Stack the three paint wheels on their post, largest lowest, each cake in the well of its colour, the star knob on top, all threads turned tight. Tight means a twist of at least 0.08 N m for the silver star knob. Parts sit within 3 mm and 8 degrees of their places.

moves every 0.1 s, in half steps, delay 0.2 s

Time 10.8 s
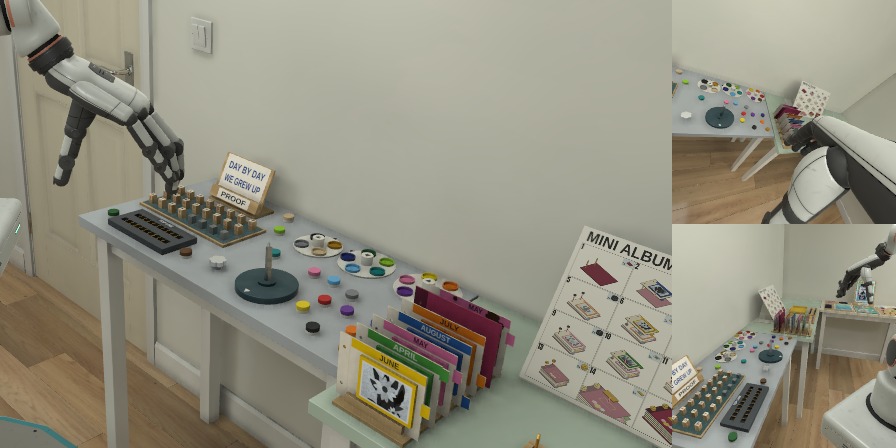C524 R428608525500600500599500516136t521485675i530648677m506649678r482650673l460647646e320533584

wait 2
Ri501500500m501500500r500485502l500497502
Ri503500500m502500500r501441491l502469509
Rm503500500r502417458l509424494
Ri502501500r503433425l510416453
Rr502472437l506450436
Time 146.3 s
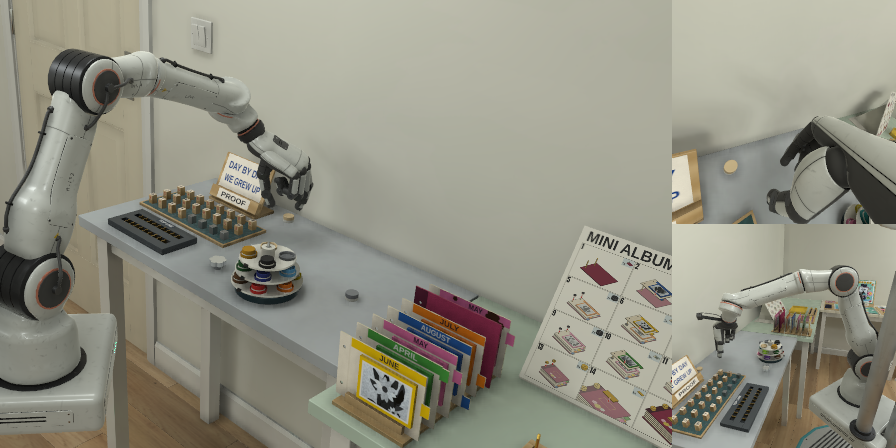C524 R487676676501599515600500494026t521532676i522598678m509561605r486557594l470555585e403587577

R504538566508494498500t500502500i499499500m500500501r500500501l500500501
R503534542506496498500t500501500i499498500m500500501r500500501
R501522522t500501500i500501500
R500508506i500501500
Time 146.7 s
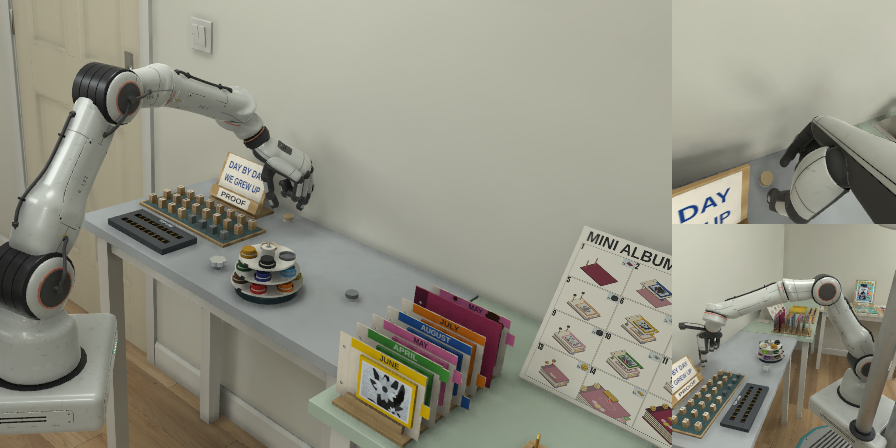C524 R488684694500598519600500499024t522534676i522597678m509562604r486557593l470555584e408595589

hold
hold
hold
hold
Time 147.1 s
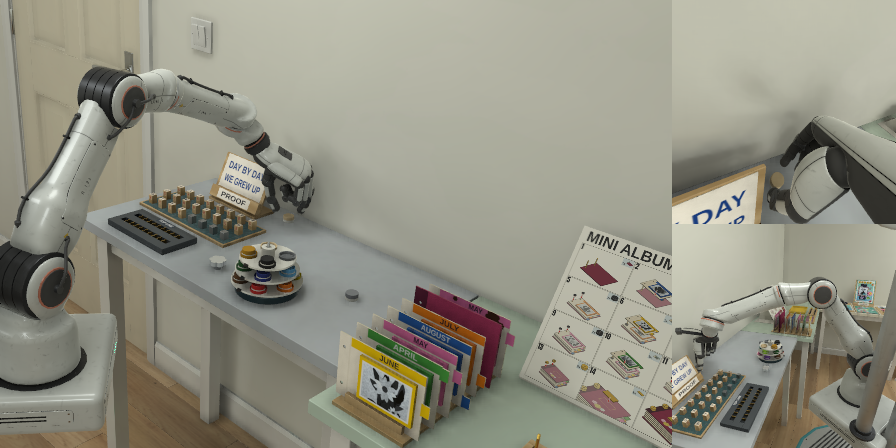C524 R488687698500598521600500499024t522535676i522598678m509562605r486557594l470555585e408596592

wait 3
R500510496t500502500i500496500
R500524496t500504500i500495500
R498522496i500495500
R498510496t499503501i499495500
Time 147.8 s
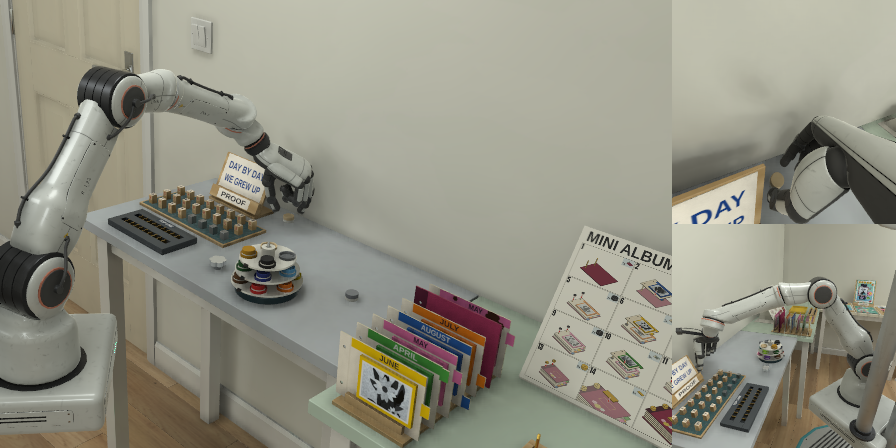C524 R489688698500598521600500499023t522535676i522598678m509562605r486557594l470555585e409596592

R498500498t500503501i500495500
Rt500504500i500494500
Rt500506500i501494500
Rt500506500i501494500
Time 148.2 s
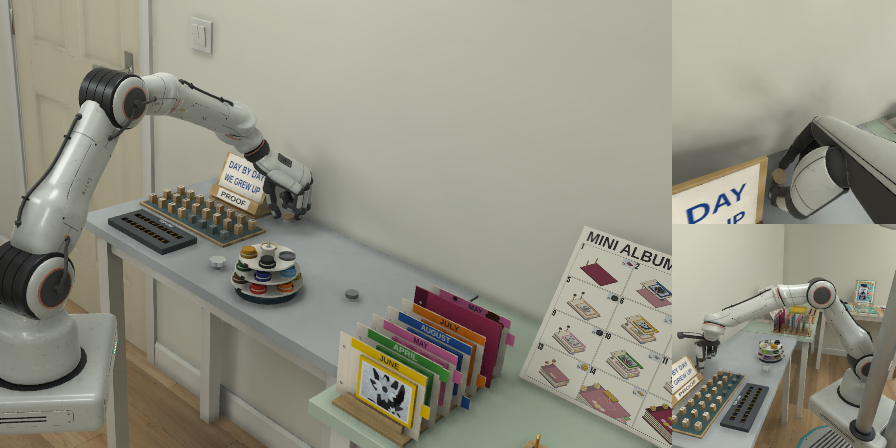C524 R489692697500598521600500499016t521539677i522591678m509562605r486557594l470555585e409597592

R500494496t500503499i500496499r500500499l500500499
R499480486500498500500t500506497i500493497m500500497r500501497l501500497
R496466472t501508497i501492497m500499495r500500496l501501496
R493454448500496500500t501509498i501492498m500500495r500500496l501501496
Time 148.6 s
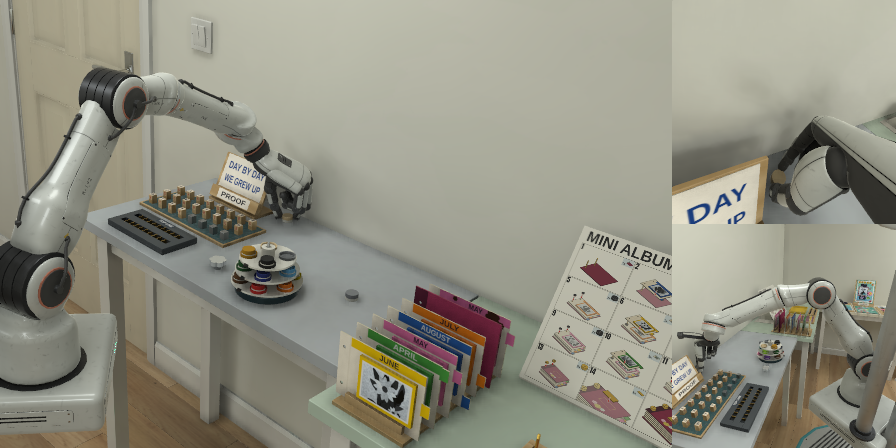C524 R489691697500598521600500499012t521542678i522588679m509562605r486557594l470555585e409597592

R492454426500492500500m500500495r500500496l501501496
R492454408500490500500m500500496r500500496l501501497
R490460402500492502500m500500496r500501496l500501497
R490464400498492502500m500500496r499501496l500501497
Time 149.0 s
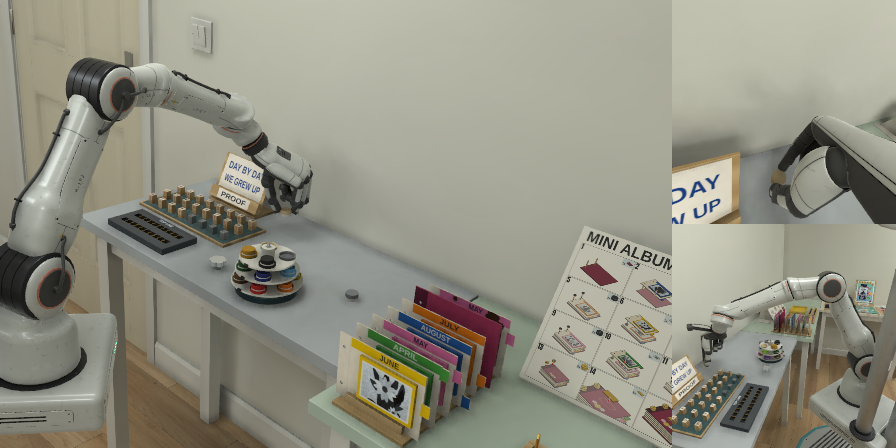C524 R488683687500598521600499503011t521542677i522587678m509562600r486557589l470557580e405590582

R490468400498492500500m500500496r499501496l500501497
R490470400498490500500m500500496r499501496l500501497
R492470400498490502500m500500496r500501497l500501497
R492470400498492502500
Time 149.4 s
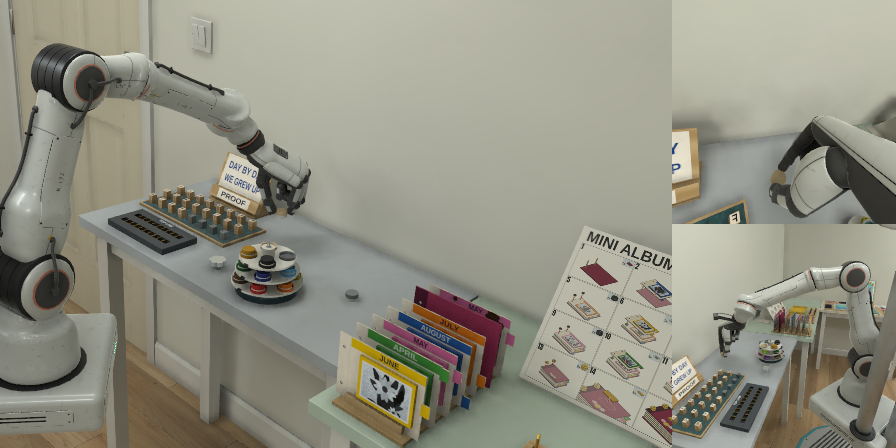C524 R486676666499598521600499510011t521542677i522587678m509562594r486558584l470558575e397581564

R490472400498492500500m500501497r500502498
R490474398498492500500
R492474400498490502500
R492480402498490502500
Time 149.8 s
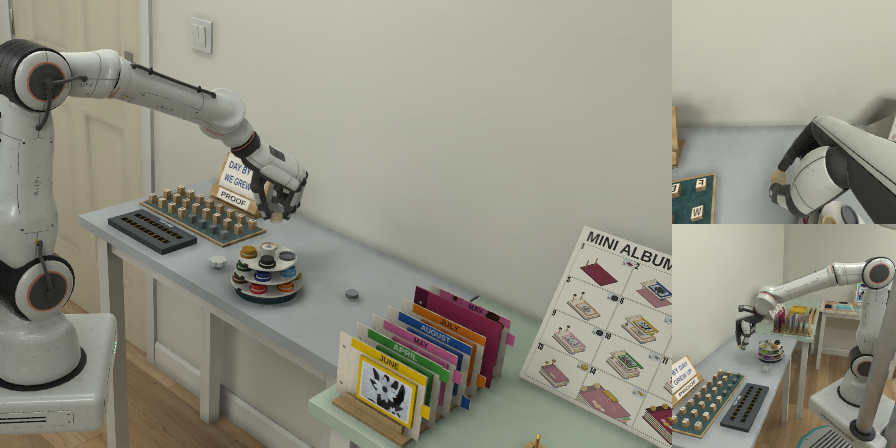C524 R484669644497598521599499517011t521542677i522587678m509563590r486559580l469559573e386578547

R492488408498492502500
R494502428498494500500
R495512450498496500500
R499512476
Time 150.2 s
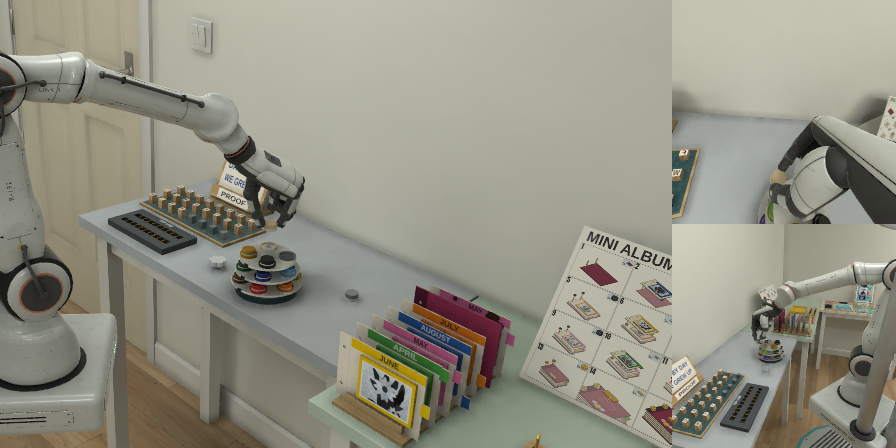C524 R482665623495598521597500524012t521542677i522587678m509563589r486560580l469559572e374578537

R502504492
hold
hold
hold
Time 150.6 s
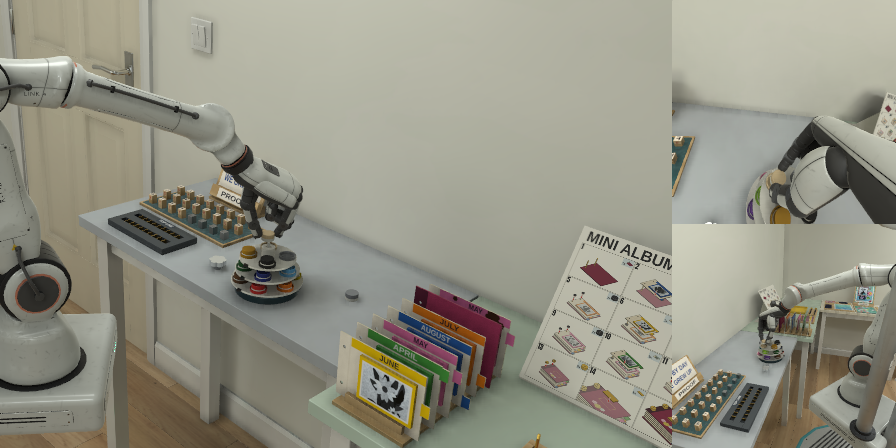C524 R482668616495598520597500525012t521542677i522587678m509563589r486560580l469559572e370579536

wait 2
R498500500
hold
R500500498
hold
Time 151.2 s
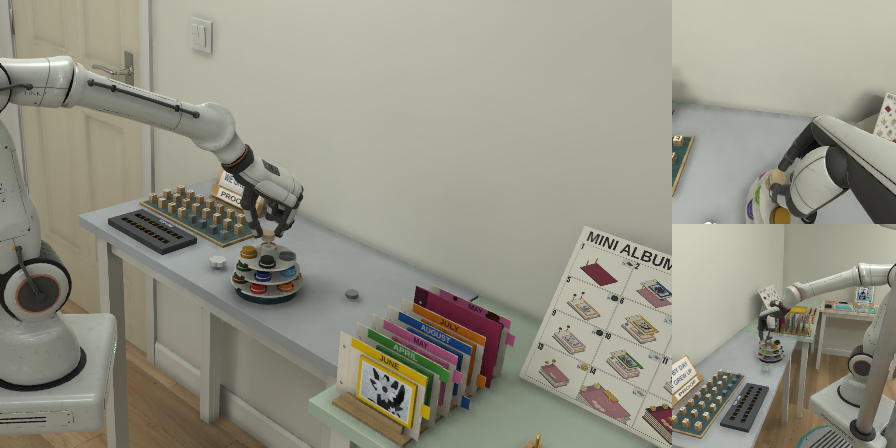C524 R482667616495598520597500525012t521542677i522587678m509563589r486560580l469559572e371579536

hold
R502506500
R502512500
R502516500
R502514500
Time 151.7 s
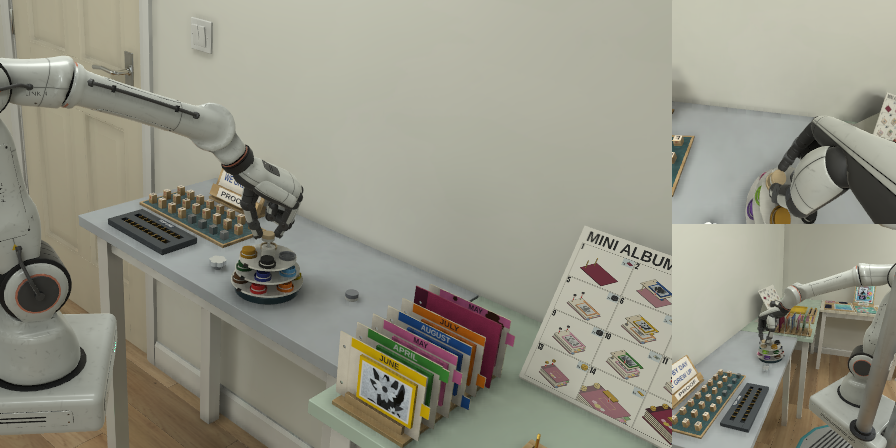C524 R482668616495598520597500525012t521542677i522587678m509563589r486560580l469559572e371579536

R502510498
R500506498
hold
hold
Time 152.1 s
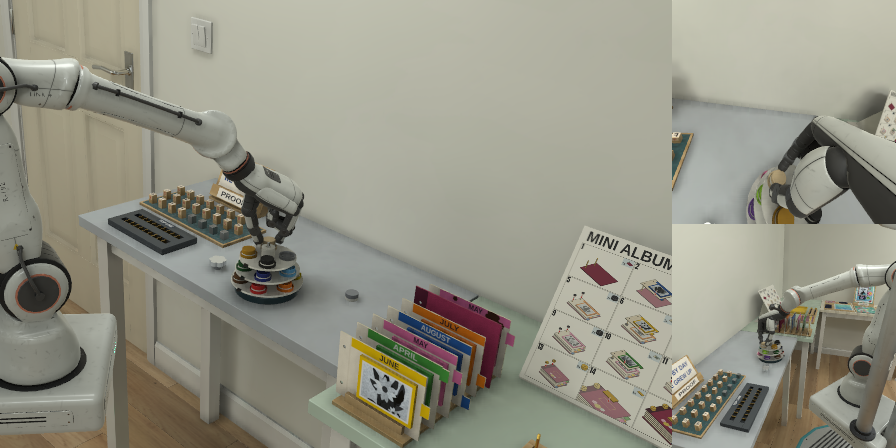C524 R483671616495598520597500525012t521542677i522587678m509563589r486560580l469559572e372579537

hold
Rt501504499i501496499
R500498498t500501500i500499500
R500496498t500499500i500501500
R500490498t500498500i500502500
R504472498500498500500t500498500i500502500
R508454498500496500500t500497500i499503500
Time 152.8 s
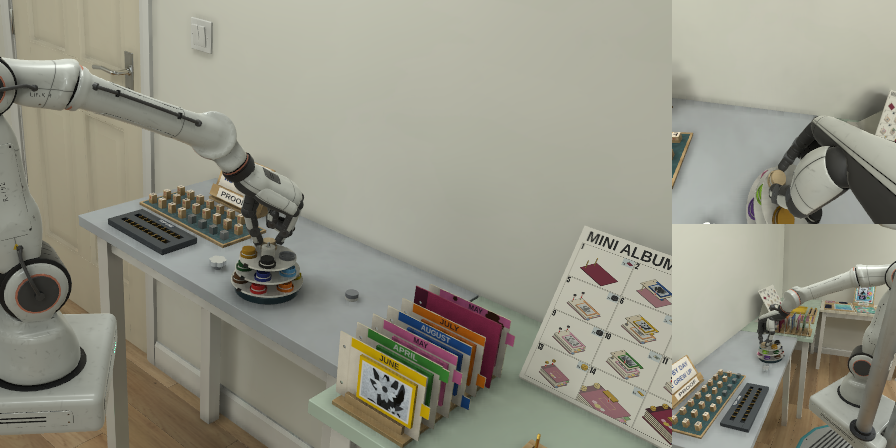C524 R482672616495598520597500525013t521541677i522588679m509563589r486560580l469559572e372579537

R512460495498496500500t500493500i499509500m500499506r500500504l501498503
R514480495498494500500t500495500r500498505l501496505
R510496495t500498500m500497507r500496506l501498507
R504498498m499499508r500498507l500499504
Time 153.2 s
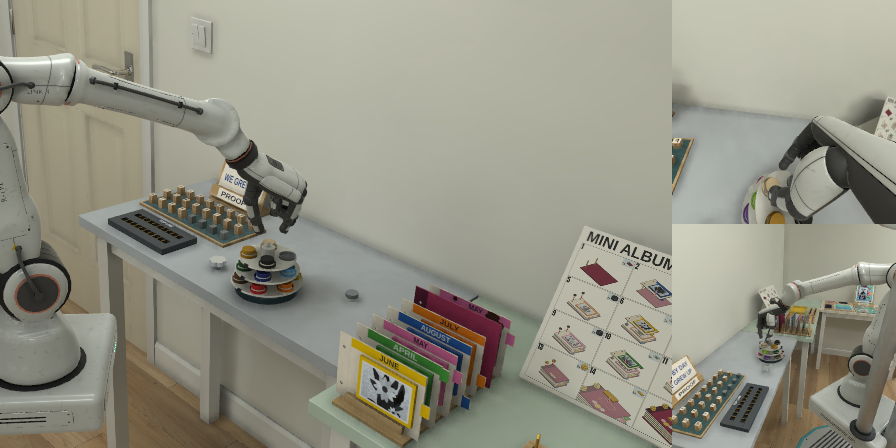C524 R484664616495598519596500527020t521537677i521593679m509563591r486560581l469559573e371579537

Rm499500507r500499506l500500503
Ri500500499m500502505r500501505l500500502
Rm500500502r500500502l501500502
Rt500495501i501507501m500500506
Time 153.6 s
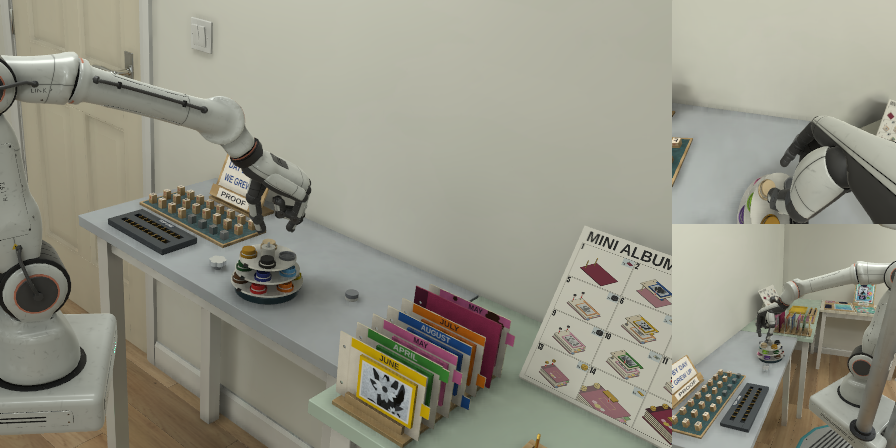C524 R485664616494598519596500529024t521535677i521599679m509561601r486557590l469556580e372579537

Rt500480503i502521503m499501528l501499501
Rt500468502i507536502m497539564r500500501l500499502
Rt500459497i508534498m498572564r500500502l500500502
Rt500470495i509525496m502579537
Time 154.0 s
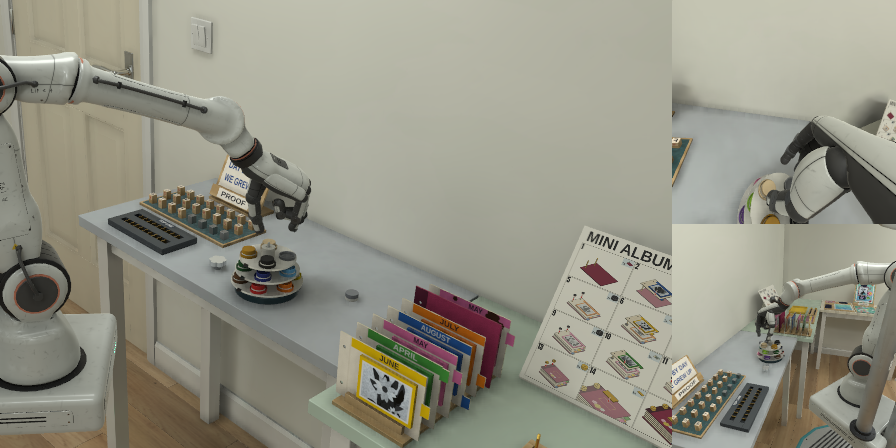C524 R485664616494598519596500529036t521527679i522609680m509560614r486557592l470555582e372579537

Ri506513497m503542510l501500501
Rm502520500
hold
hold
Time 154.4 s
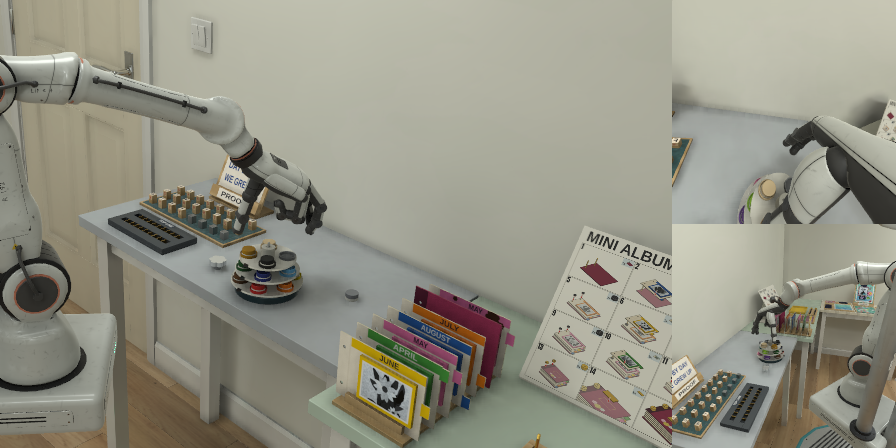C524 R485664616494598519596500529136t521486675i533647677m509641679r486557594l470555584e372579537

hold
hold
R516486493498494500500t500509502i500497501m500498500
R535478488496486498500t500515502i500492501m500492500
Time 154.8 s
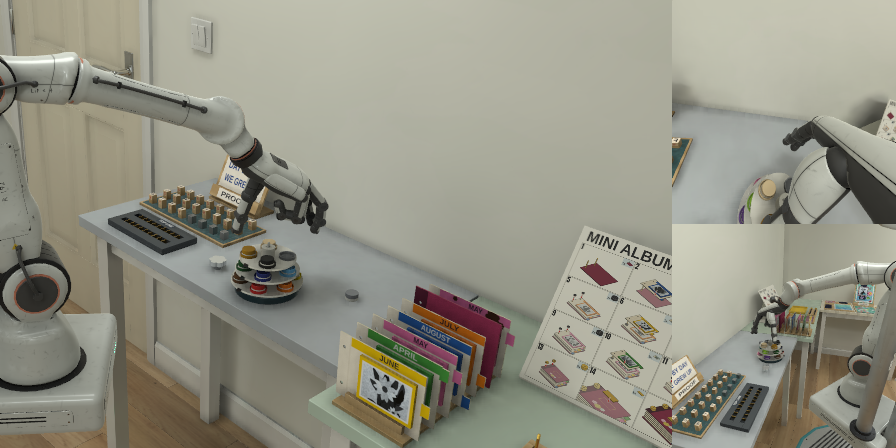C524 R485664616494598519596500529136t521485675i534648677m509649678r486557594l470555584e372579537

R559494480492478496500t500516501i500488501m500488500
R577516475490470497500t500512500i500490500m500488500
R587532473490468497500t500511500i500491499m500488500
R590540471492466492500t500513500i500490499m500488500
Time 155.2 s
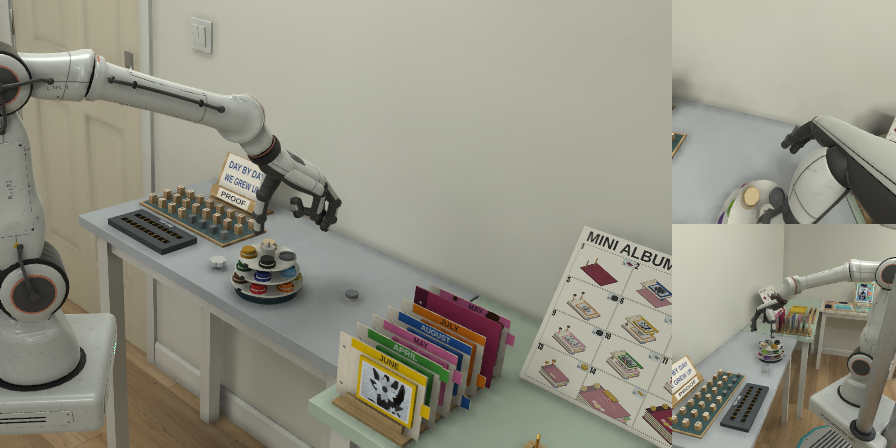C524 R495662613494599513591500541115t521501677i534637679m509638678r486557594l470555584e378578541

R587546473492466492500t500514500i500489500m500488500
R585552473491468490500t500511500i500488500m500488500
R577560473493470490500t500509500i500487500m500488500
R563564476496474492500t500508500i500488500m500488500
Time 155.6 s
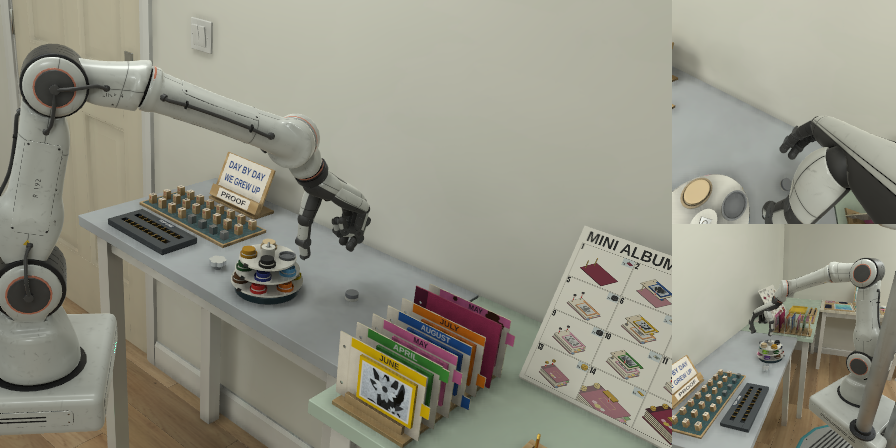C524 R514671607495600504577501564085t521517677i534623678m509623678r486557594l470555584e398579548

R543560483498484494500t500508500i500488500m500488500
R522550493500492494500t500508500i500488500m500488500
R506526498t500508500i500489500m500494500
R498506498500500498500t501502500i500499500r500500499l500501499
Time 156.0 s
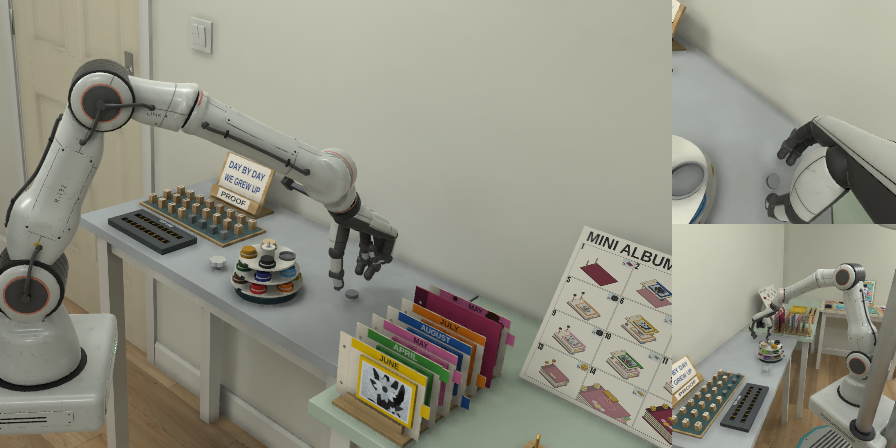C524 R527685603498600500565501576058t521528677i534607678m509606678r486557594l470555584e415584551

Rt500499500i500499500m500498500r499500500l500501500
Rt500499500i500499500m500499500
Rt500504499i500496499m500498499r500500499l500500499
Rt500503500i500498500m500498500r501500500l500500501
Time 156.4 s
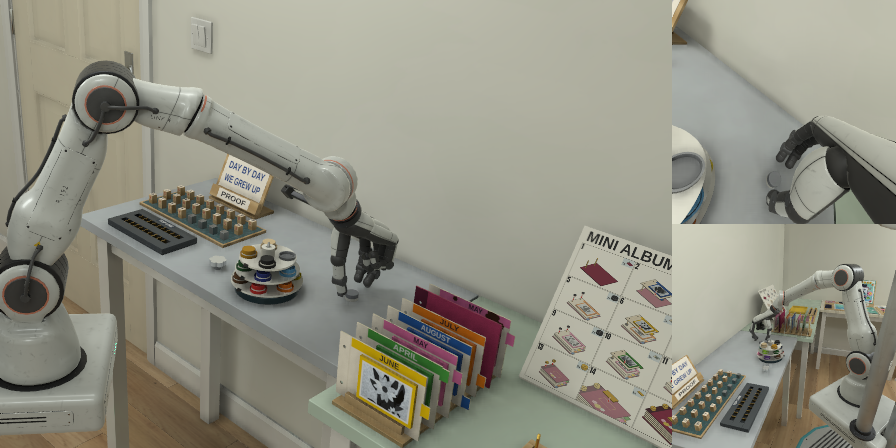C524 R528687602500600500565500576049t521531677i534601678m509601678r486557594l470556584e417585552

Rt500502500m500499500l501500500
Rt500505499i500498500m500497499r500501497l501500498
Rt500501500i500499500m500499500r499500500l501500500
Ri500501500l500500501
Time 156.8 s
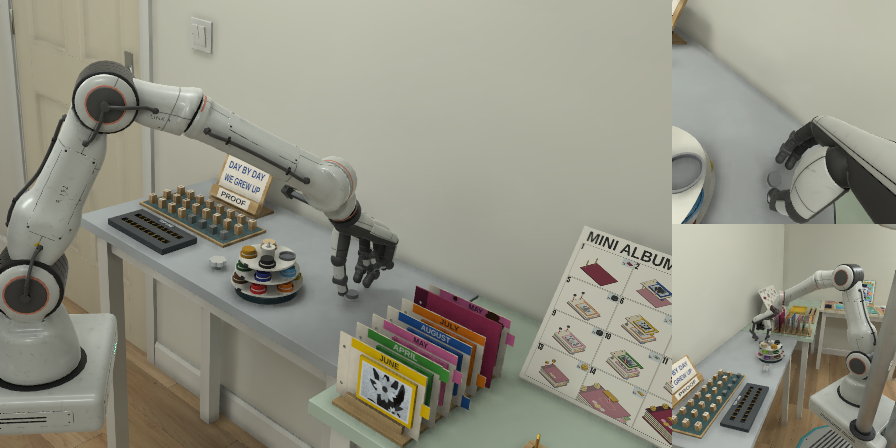C524 R528687603500600500565500576043t521534677i534598678m509599678r487557593l470556584e417585552

hold
Ri500501500
R498504500t500505500i500495500m500495500
R498518500i500495500
R496524500i500495500m500495500
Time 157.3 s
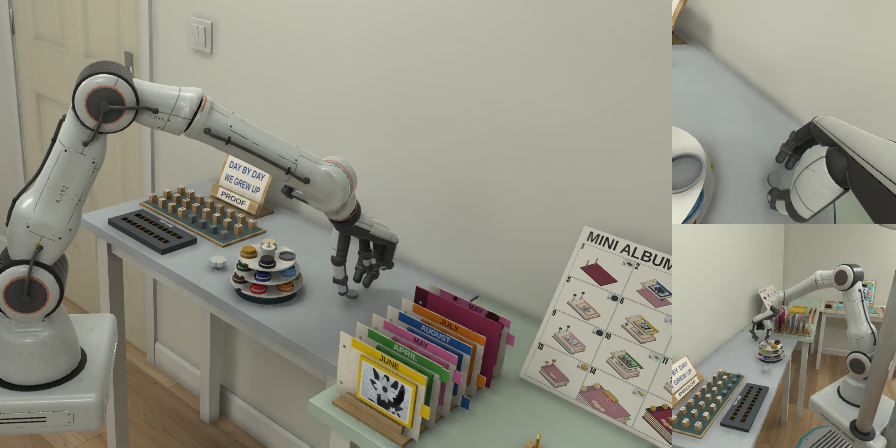C524 R528687603500600500565500576042t521535677i534598678m509598678r486557593l470556584e417585552

R496516498t500504500i500495500m500495500
R498504498i500495500m500495500
Rt500504500i500495500m500495500
Rt500504500i500495500m500495500
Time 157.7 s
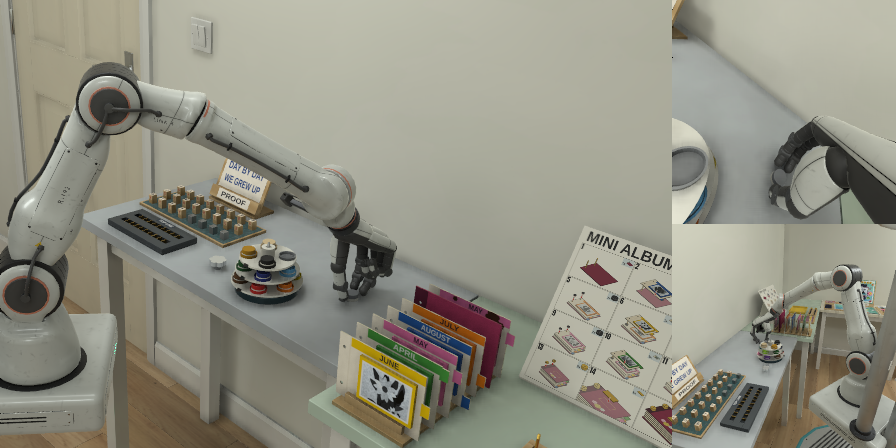C524 R527692603500600500565500576028t522541677i534591678m509591678r486557593l470556584e418586552

Rt500504500i500495500m500495500
Rt500499500i500495500m501500500
R496490498t500503499i500499499m500499499
R492474498500498500500t500508498i499499499m500497498r500501498l500500498
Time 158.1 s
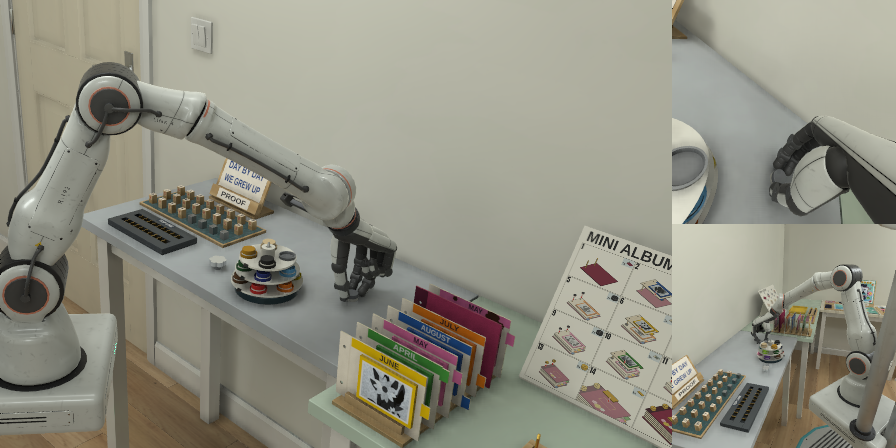C524 R528692603500600500565500576021t522543677i534585678m509586679r486557593l470556584e418586552

R480454501500494498500r500500496l501500496
R464442504500486500500t500506498r500500496
R446438507500480500500r500500496l501501496
R434440508500476500500t500506499i500497499r500501496l501501497
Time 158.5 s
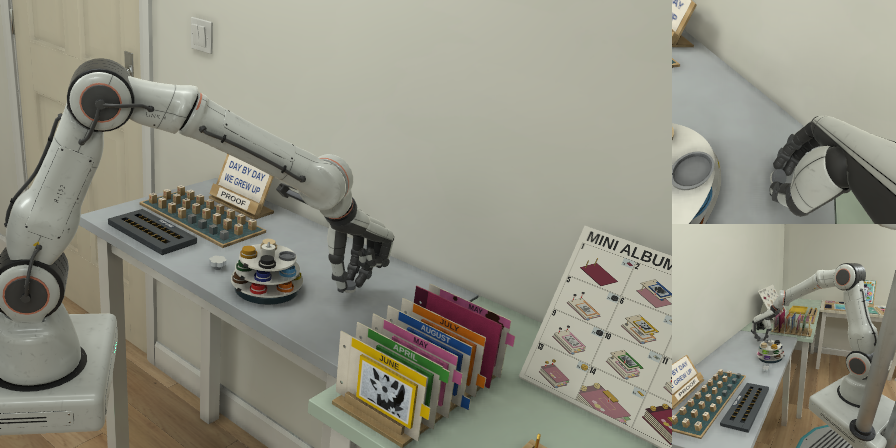C524 R524685603500600500562500578020t522544677i534586678m509587678r486557590l470556581e415584551

R426444508500474502500t501507499m500496499r500501496l501501497
R422448509500474504500r500501496l500501497
R420456509500472504500t501508498r500501496l500501497
R420462509500472502500r500501496l500501497
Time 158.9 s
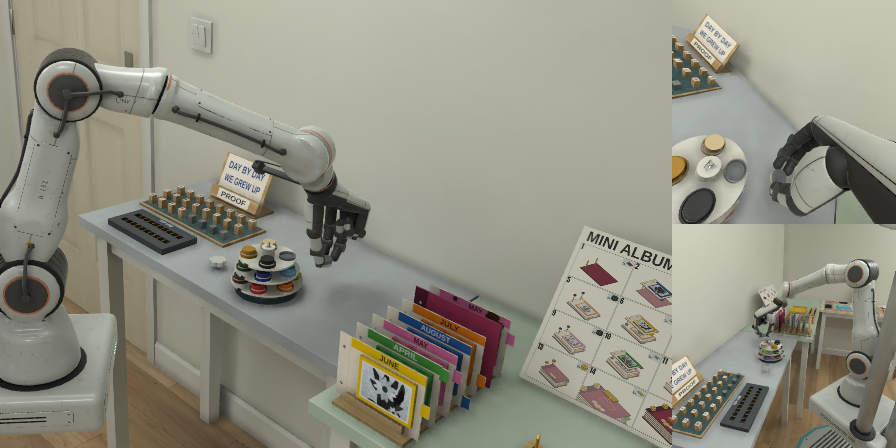C524 R510672605501600500547499588020t522544677i534585678m509586678r486558586l470557577e404580549

R432478508500476502500l500501497
R450500505498482504500t500507498r499502498
R470512502498490504500
R488506501500496504500
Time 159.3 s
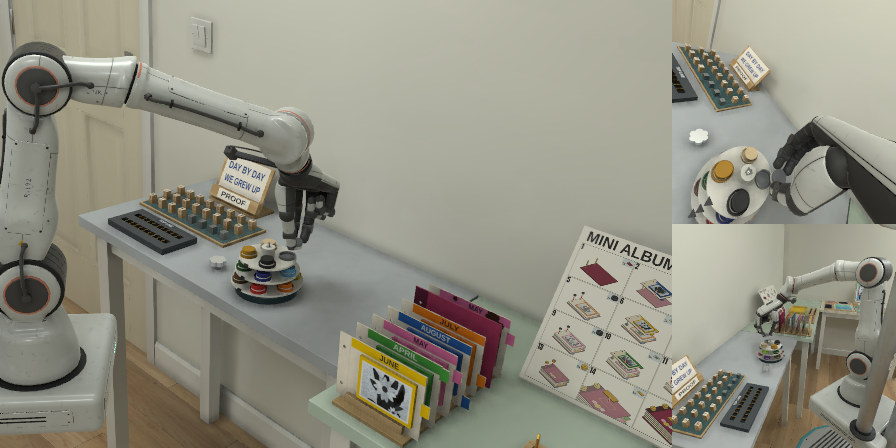C524 R495666607502600500529499596020t522545677i534585678m509587678r486559581l469559573e393578546

Rr500502499
R500500498
hold
hold
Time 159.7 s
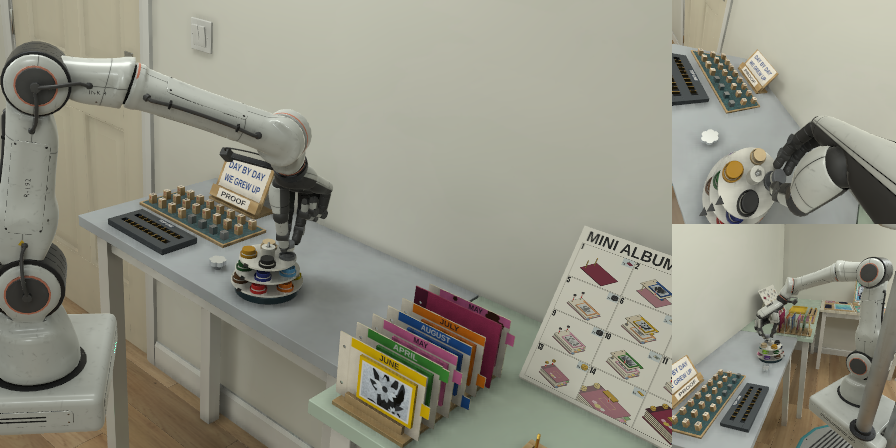C524 R492667607500600500527500596020t522545676i534585678m509586678r486561580l469559573e392578546

R498506500
R498514500
R498516500
R498514498
R498510498
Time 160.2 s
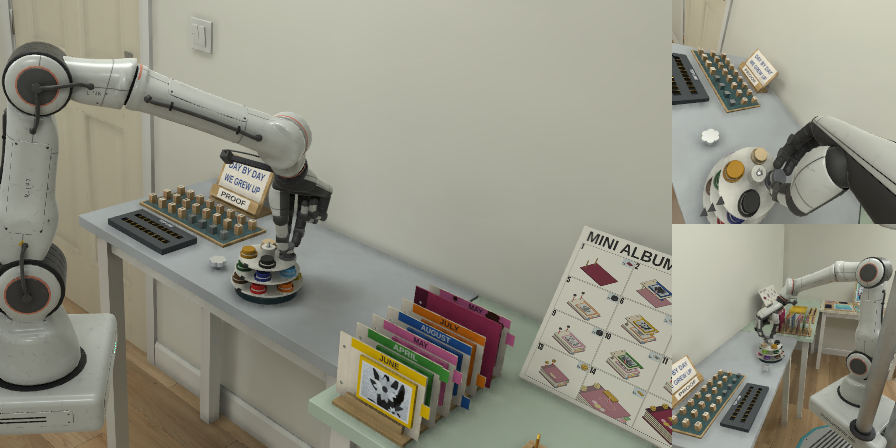C524 R492669607500600500527500596020t522545676i534585678m509586678r486561580l469559573e393578546

R500506498
R500502500
hold
hold
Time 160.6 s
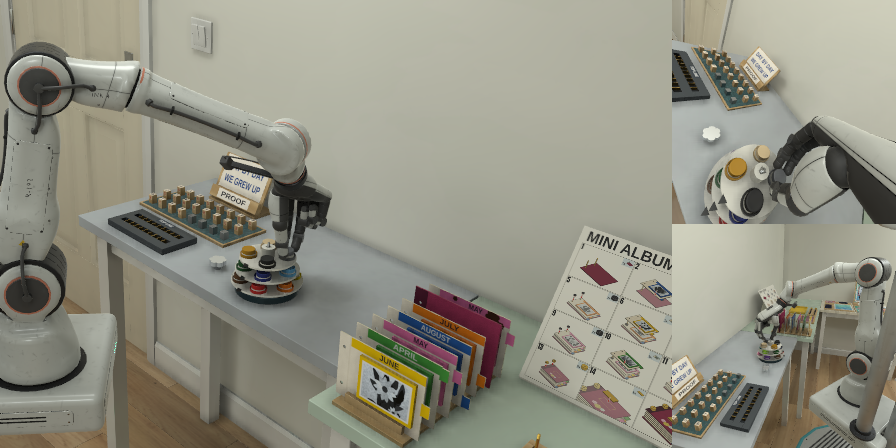C524 R492672607500600500527500596020t522545676i534585678m509586678r486561580l469559573e393578547

hold
Rt500504499i500499500m500498499
R500496498t500499500i500499500m500499500
Ri500501500m500501500
